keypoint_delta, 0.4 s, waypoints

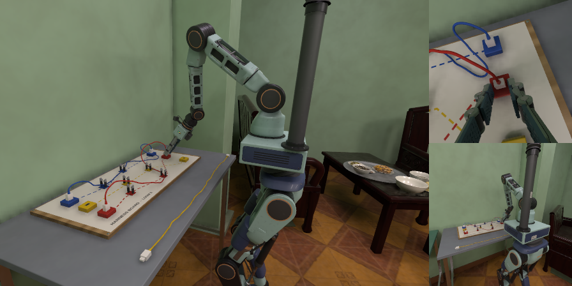R -235 398 1133, -55 82 17, 32 2 95, 28. Base. Camera 456, 1 29 96, 100 -4 0

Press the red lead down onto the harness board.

R507490497497500495500500503 B500500500
